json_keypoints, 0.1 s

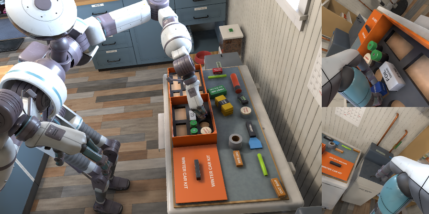R 426 -503 418, 0 -1 -100, 100 0 0, 119, tips 21 -14 152, 30 130 154, 6 130 155. L 706 57 63, 34 17 -92, -25 96 9, 11, tips 21 -36 153, 23 -79 155, 9 -56 79. Base. Camera 801 -865 1018, -22 69 -69, 97 19 -13
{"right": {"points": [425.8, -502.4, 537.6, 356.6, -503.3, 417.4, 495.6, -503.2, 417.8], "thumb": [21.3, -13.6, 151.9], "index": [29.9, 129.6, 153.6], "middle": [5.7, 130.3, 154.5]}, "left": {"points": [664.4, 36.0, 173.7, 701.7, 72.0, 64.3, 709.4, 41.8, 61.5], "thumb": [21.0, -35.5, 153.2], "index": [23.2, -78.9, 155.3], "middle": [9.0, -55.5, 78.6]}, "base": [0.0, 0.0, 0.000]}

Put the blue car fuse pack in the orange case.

{"right": {"points": [425.8, -502.2, 537.6, 356.7, -503.1, 417.4, 495.7, -503.0, 417.8], "thumb": [21.2, -13.5, 151.9], "index": [30.0, 129.5, 153.6]}, "left": {"points": [670.0, 50.7, 172.1, 703.9, 69.9, 58.2, 708.8, 50.5, 58.1], "thumb": [22.3, -45.3, 151.2], "index": [24.3, -69.6, 153.0], "middle": [9.1, -54.8, 79.1]}, "base": [0.0, -0.1, 0.000]}
